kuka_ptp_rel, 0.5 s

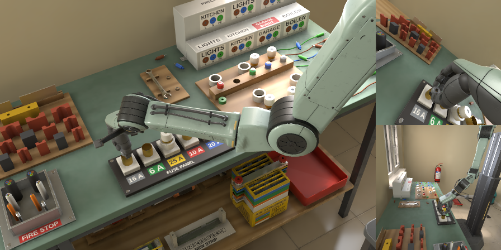R joints -48 13 79 -29 -69 53, 522 368 88, 0 -1 -100, 100 -1 0, 17, tips 20 38 148, 30 75 150, 8 74 150, -13 52 67. Torso joints 832. Base. Camera -283 536 975, 64 -29 -71, -47 -88 -6

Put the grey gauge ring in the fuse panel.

PTP_REL {A1 0.02, A2 0.22, A3 -1.93, A4 -0.33, A5 1.51, A6 0.88}
GRIP(2.6)
